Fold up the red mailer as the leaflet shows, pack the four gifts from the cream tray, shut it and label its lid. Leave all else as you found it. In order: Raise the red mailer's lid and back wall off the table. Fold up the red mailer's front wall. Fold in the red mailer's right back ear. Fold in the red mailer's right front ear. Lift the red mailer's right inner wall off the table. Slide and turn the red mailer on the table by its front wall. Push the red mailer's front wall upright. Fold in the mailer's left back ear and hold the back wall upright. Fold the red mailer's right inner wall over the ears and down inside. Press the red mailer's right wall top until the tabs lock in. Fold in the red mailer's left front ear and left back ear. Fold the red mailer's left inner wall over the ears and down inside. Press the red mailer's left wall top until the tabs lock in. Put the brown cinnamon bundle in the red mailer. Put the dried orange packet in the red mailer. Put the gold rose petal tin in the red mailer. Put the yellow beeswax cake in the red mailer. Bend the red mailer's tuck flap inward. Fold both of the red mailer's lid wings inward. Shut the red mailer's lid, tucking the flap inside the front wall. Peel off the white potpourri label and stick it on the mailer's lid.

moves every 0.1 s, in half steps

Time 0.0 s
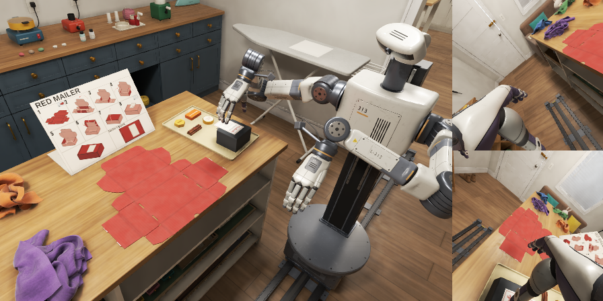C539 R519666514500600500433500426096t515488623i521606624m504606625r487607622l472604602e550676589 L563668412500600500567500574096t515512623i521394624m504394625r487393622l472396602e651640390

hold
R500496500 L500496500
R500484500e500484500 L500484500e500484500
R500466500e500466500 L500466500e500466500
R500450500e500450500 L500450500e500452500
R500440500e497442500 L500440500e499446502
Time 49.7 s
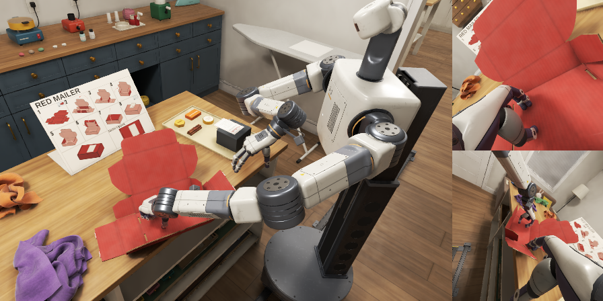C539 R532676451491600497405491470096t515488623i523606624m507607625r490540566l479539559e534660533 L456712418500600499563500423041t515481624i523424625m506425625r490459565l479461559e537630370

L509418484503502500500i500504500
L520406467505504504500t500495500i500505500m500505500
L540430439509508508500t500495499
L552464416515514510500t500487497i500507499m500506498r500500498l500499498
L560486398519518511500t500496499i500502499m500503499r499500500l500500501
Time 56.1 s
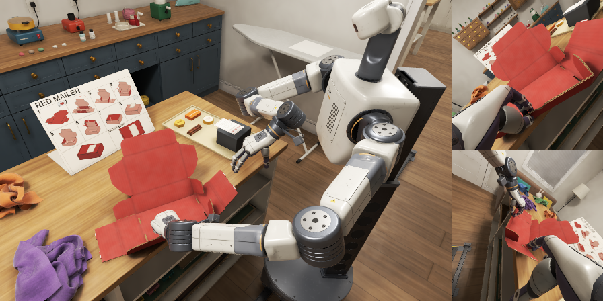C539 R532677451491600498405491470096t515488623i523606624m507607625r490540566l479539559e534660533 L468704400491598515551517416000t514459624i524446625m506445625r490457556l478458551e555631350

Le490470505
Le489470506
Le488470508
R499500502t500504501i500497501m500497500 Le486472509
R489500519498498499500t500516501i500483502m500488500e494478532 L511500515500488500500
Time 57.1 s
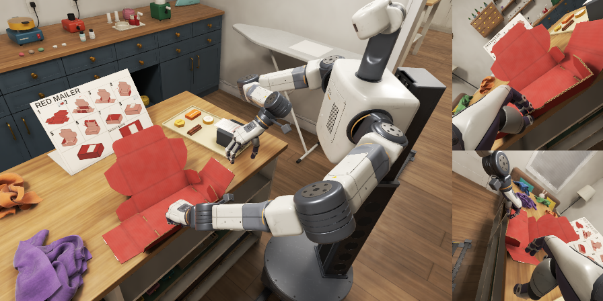C539 R524677464494600497407493463067t515506624i523589626m507588625r490540566l479539559e535654554 L477704412487598512571518432000t514459624i524446625m506445625r490457556l478458551e553612352

R478500531500494497500t500505500i500499500m499500500 L519500530500480500500
R479502527500494497500t500501500i501500500m500499500 L516500527502482501500e487476518
R477502533501494498500t500504500i500498500m500498500 L521500531500480500500e496496505
R468502546503492497500t500499500i500498500e526496555 L529502546498474499500e497514500
R457500558501488496500i500499500e536494566 L538502560498466499500e490526502
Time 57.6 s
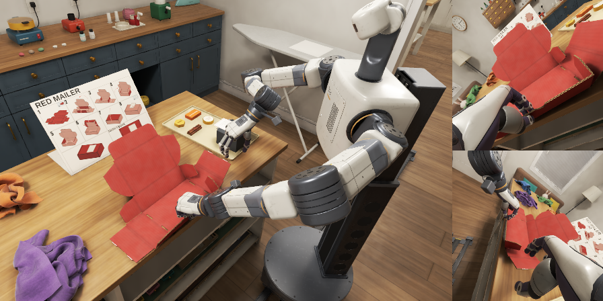C539 R518677473496600497409495458060t515510624i524585626m506586625r490540566l479539559e540652566 L482704420485598510582518446000t514459624i524446625m506445625r490457556l478458551e550607355

R450500563501486496500 L540502570498462499500e486540507
R448500563501486496500 L537500570500462500500e482554511
R447500560503484497500 L535500570500464500500e477562517
R446502559504482495500 L535500570500464500500e467564532
R446500559504482495500 L530500572500462500500e456554554
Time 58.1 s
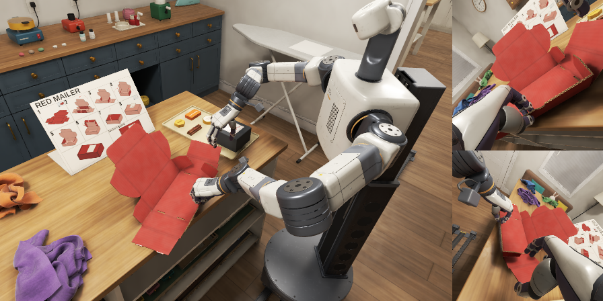C539 R507677487499600499415499447062t515509624i524585626m506585625r490540566l479539559e548648580 L491704435483598505594518471000t514459624i524446625m506445625r490457556l478458551e545619359

R445502561504480495500 L529502573500462500500e447538570
R445500561504478495500 L528500575500464500500
R451502553504480495500 L524500566498468499500
R471500530503488497500 L516500540498480499500
R489500509 L504500514
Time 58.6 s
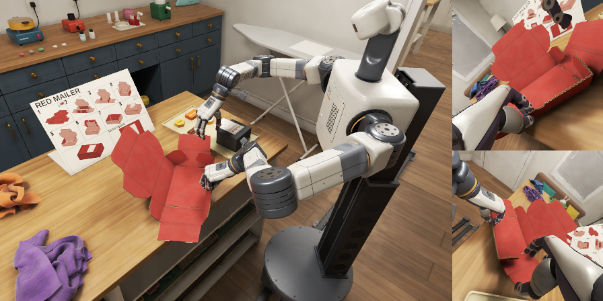C539 R494677501504600502425505434062t515509624i524585626m506585625r490540566l479539559e552644586 L498704453483599500599517501000t514459624i524446625m506445625r490457556l478458551e534627376

R501500498502498501500
hold
Lt503480492i498510496r500499500
Lt502485494i499502498m500508496
Lt500508502i503478502m500490501r500502507l501501501
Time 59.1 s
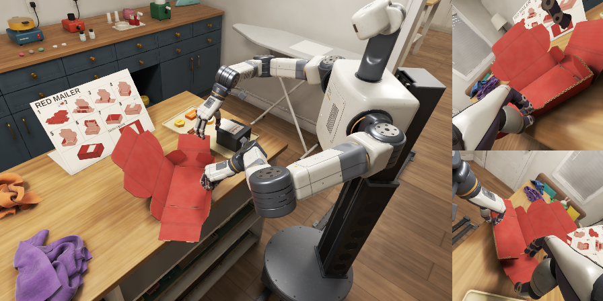C539 R494677501503600503426505433062t515509624i524585626m506585625r490540566l479539559e552644586 L498704453483599500599517501000t515459624i524446625m506445625r490457556l478458551e534628376

Lt501545500i503450497m501460500r498496536l503504518
Lt501571488i499432485m501436490r496458557l499487546
Lt500566482i499446481m497437483r497418544l493444549
Lt498538483i496471484r501417514l488416518
Lt499516488i496489492r498448492l492428488
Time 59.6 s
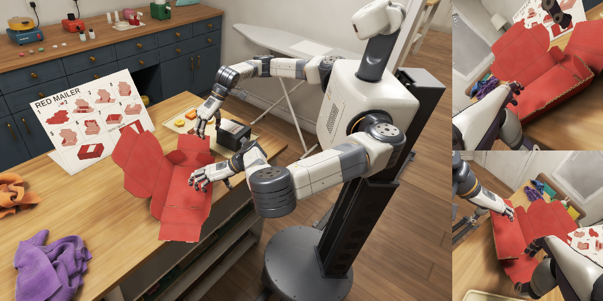C539 R494677501503600503426505433062t515509624i524585626m506585625r490540566l479539559e552644586 L498704452483599500599517501096t515531612i525374610m505375612r487389614l473412606e534628376

Lm499495496l497464479
Lr499493496l500489489
Rt500499500i500502500 Ll500496496
Rt500493501i499508501m500504501r500499506l500500502
Rt500486500i498513500m499512500r499505531l501497517
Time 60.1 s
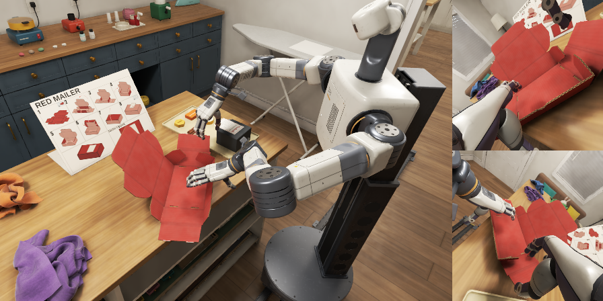C539 R494677501503600503426505433065t515507625i524588626m506586626r490539567l479539560e552644586 L498704452483599500599517501096t515536607i521371607m504370608r487369604l469376585e534628376

Rt501485500i497513500m498518500r497535553l498515542
Rt501486498i498512498m498517499r498561547l494548545
Ri499508498r499557525l492563526
Rr498537504l493549504
Rr500515498l499522495
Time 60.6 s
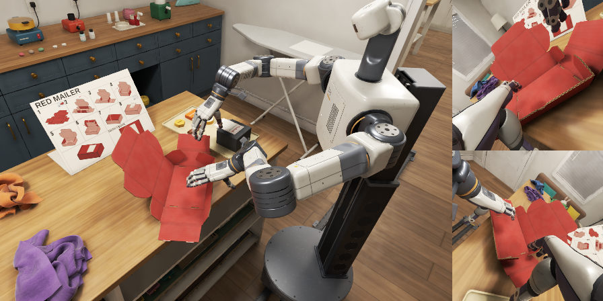C539 R494677501503600503426505433096t515489623i521604625m504606625r488600623l472595607e552644586 L498704452483599500599517501096t515536607i521371607m504370608r487369604l469376585e534628376

Rr500507499l501508497 L500500497
Rr500503499l501505497 L498488472510498498500
R498500499t500502501i500497501m500497500r500498500l500501500 L495470435525498493500e557476404
R502510467503512500500t500511501i500488501m500488500r500488500l500490505 L487460409535496488500e584468377
R508524424507526501500m500488500r500488500 L481462406539498486500e594466383
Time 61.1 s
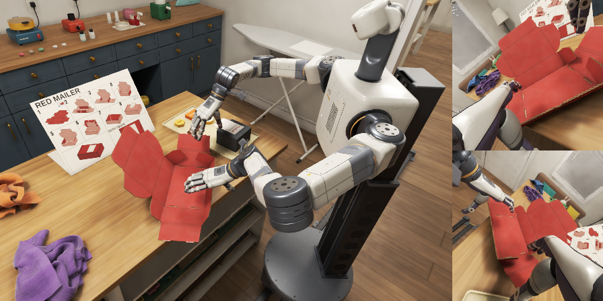C539 R494678501503600503425505433096t515489623i521603625m504605625r487605622l472601604e551644585 L497701445486599509599514504096t515536607i521370607m504370608r487369604l469376585e543624362

R511536393510536501500t500513501i500490500m500488500r500489500l500491504 L467470416537498485500
R509540389510540501500i500491499m500488500r500489500l500495502 L454478425537498485500
R506548399507534501500i500497500m500495500r500495500l500496501 L444482433537496485500
R504564410506526502500t499503498i500497500m500495500r500495500 L443484434539496486500
R500574433504516501500t499497500i500499500l500499500 L448484441536496489500
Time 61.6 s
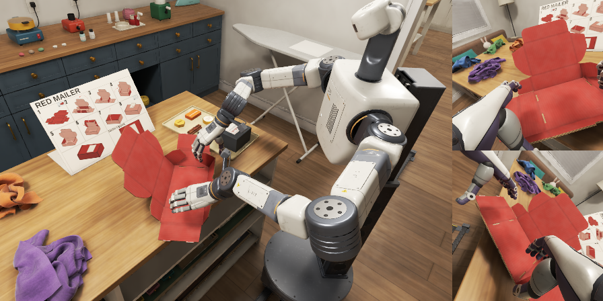C539 R496689475505599509409508459069t515504625i521588626m504588625r488588622l472587610e538652561 L486694425499590543600497508096t515536607i521370607m504370608r487369604l469376585e559619346

R499576452t500504501i500494500m500496500 L454488449530498489500
R495574466t500503500i500498500m500499500e503530469 L459490456528498490500
R491566479t500501499e506524481 L459496465526498491500e499498502
R487556491t500499499e506518490 L458502469526496491500e500530500
R486546498t500502500 L459508475528496490500e500560500
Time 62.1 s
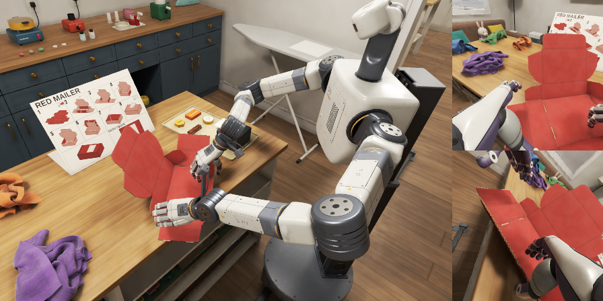C539 R494706467505599510408509463065t515505625i521585626m504585625r488586622l472588609e538660552 L476692416505577563599487508096t515536607i521370607m504370608r487369604l469376585e560618345

R480534501t500507500i500496500m500498500 L453516483532496488500e493582508
R482528503t500501500i500501500m499500500 L450526494536498486500e486592519
R485524502t500506500i500497500m500498500r500493500l500497500 L448532502539498486500
R492526501500500497500t500499500i500502500m500501500r500499500l501500500 L452532503536496489500
R493522502507502482500i500505500r500501500l500501500 L468520504522496493500
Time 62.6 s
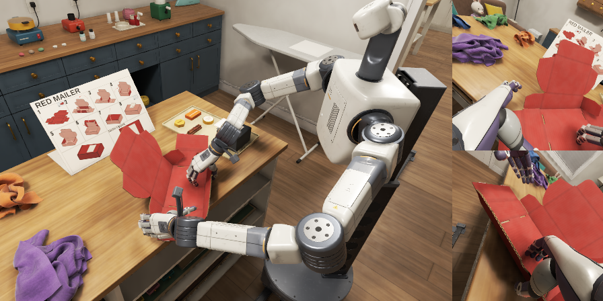C539 R491711467504600509408507462057t515510625i521579625m504584625r488582622l472586609e538661551 L464696415511554583596474505096t515536607i521370607m504370608r487369604l469376585e557639350

R494518500513502469500i501508500
R494516500516502466500i501509500
R496516502513502469500i501511501 L497504500500500500500
R499516502514502472500i501512501
R499516502512502474500t500500499i501514501
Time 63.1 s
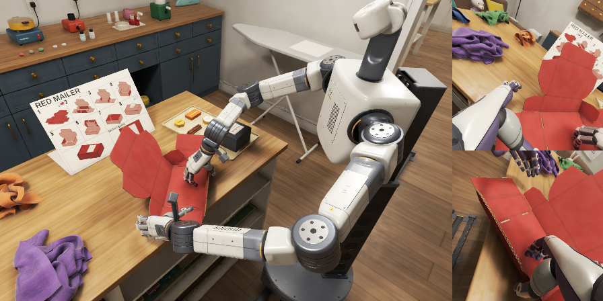C539 R490710466523596516411528465059t515508625i521579625m504585625r487586622l472588609e534658543 L463697415510551585596473505096t515536607i521370607m504370608r487369604l469376585e556641352

R499518502512502474500i501515500m499502501
R496518502512502474500i501516500 L496504499
R496518502512502474500i502517500
R497518503511502475500i502518500m500501502
R500518503509500481500t499502501i502519500
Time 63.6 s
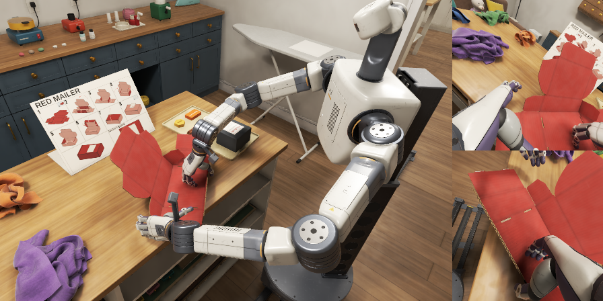C539 R489708466539589522416544469060t515507624i521580625m504585625r487586622l472588609e531655535 L463697415510551585596473505096t515536607i521370607m504370608r487369604l469376585e556641352

R502520504505500488500i502520500
Ri502521499m500502501
Ri502522498
Rt499503500i502523498m500502501
Ri502524497
Rm500502501
Ri502525497 L493506499
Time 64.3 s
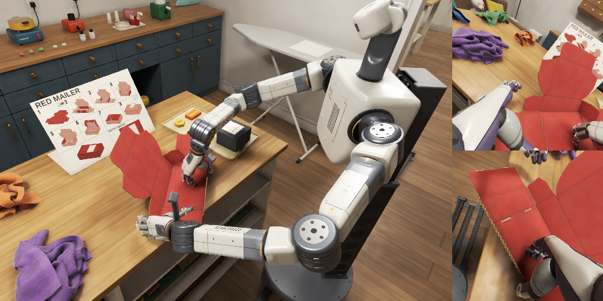C539 R489708466541588523417547469060t515508624i521581626m504585626r487586622l472588609e531654534 L463697415510551585596473505096t515536607i521370607m504370608r487369604l469376585e556641352

Ri502526496 L491508498
Ri503526496
Ri503527496m500503500
Ri503527496
hold
R500524503505500491500i502527496 L494506513
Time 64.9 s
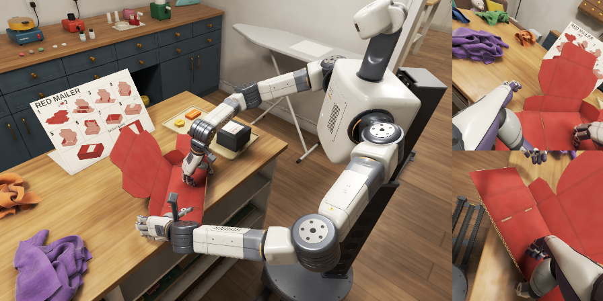C539 R489708466541588523417547469060t515509624i521583625m504586625r487586622l472588609e531654534 L463697415510551585596473505096t515536607i521370607m504370608r487369604l469376585e555642352

R490522502507500485500t500501500i502527496 L491516550
R485522502510500479500 L492524586
L497526595e469498529
R492522503 L506518582
Rm499503500 L518510558500498500500
